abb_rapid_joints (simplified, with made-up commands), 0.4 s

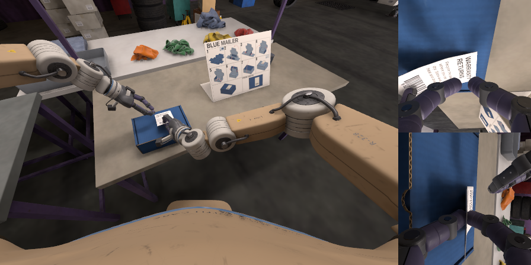R joints 77 -2 -110 95 -7 -58 111, 443 140 117, 69 57 -46, 44 18 88, 0, tips 0 -4 145, 0 7 146. L joints 105 42 -119 88 -36 21 -13, 505 208 132, 22 -53 -82, 93 38 0, 6, tips 0 12 146, 0 -11 147. Torso joints 491. Base. Head 0 55. Camera 95 2 550, 57 0 -82, 0 -100 0
T_ROB_R: MoveAbsJ [77.0,-1.8,-110.2,94.7,-6.9,-57.5,110.8], v10, fine, tool0;
T_ROB_R: g_MoveTo 0.0;
T_ROB_R: Set_thumb [0.0,-4.2,145.4];
T_ROB_R: Set_index [0.0,7.5,145.9];
T_ROB_L: MoveAbsJ [104.5,42.2,-118.5,88.1,-36.1,21.2,-12.7], v10, fine, tool0;
T_ROB_L: g_MoveTo 5.9;
T_ROB_L: Set_thumb [0.0,11.8,146.1];
T_ROB_L: Set_index [0.0,-10.8,146.6];
Set_torso [491.3];
Set_base [0.0,0.0,0.0];
Set_head [0.0,54.9];

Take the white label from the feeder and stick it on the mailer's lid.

T_ROB_R: MoveAbsJ [76.9,-2.0,-110.1,94.6,-7.0,-57.6,110.8], v10, fine, tool0;
T_ROB_R: g_MoveTo 0.2;
T_ROB_R: Set_thumb [0.0,5.8,140.5];
T_ROB_R: Set_index [0.0,-10.9,136.8];
T_ROB_L: MoveAbsJ [98.7,36.3,-117.2,84.6,-33.1,17.4,-11.4], v150, fine, tool0;
T_ROB_L: g_MoveTo 6.1;
T_ROB_L: Set_thumb [0.0,11.9,146.1];
T_ROB_L: Set_index [0.0,-10.9,147.0];
